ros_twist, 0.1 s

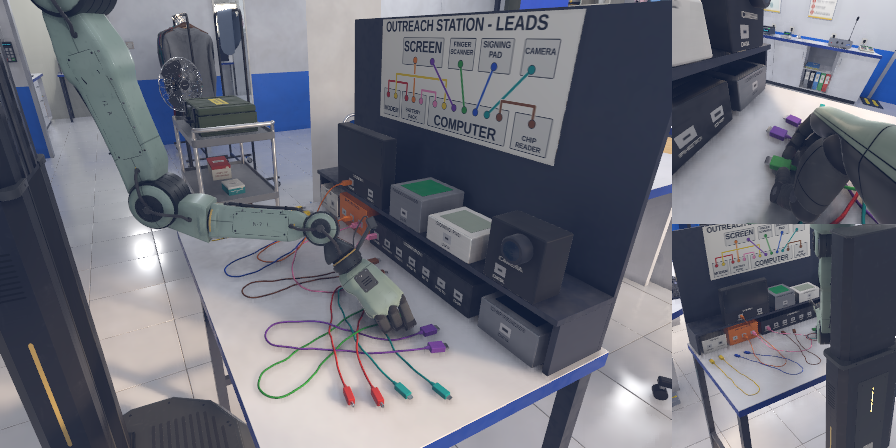R 579 -313 -1, 45 3 -89, 6 -100 0, 3, tips 22 39 128, 24 71 131, 8 53 79, -14 50 71. Camera 172 -937 566, 35 84 -42, 92 -39 -1

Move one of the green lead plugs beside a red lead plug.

twist: {linear: {x: -0.038, y: -0.035, z: 0.054}, angular: {x: 0.00, y: 0.01, z: -0.22}}
gripper: {position: 0.000}
thumb: {thumb_x: -0.001, thumb_y: -0.020, thumb_z: 0.011}
index: {index_x: -0.005, index_y: 0.019, index_z: 0.012}
middle: {middle_x: 0.000, middle_y: 0.005, middle_z: -0.013}
ring: {ring_x: 0.000, ring_y: 0.004, ring_z: -0.010}
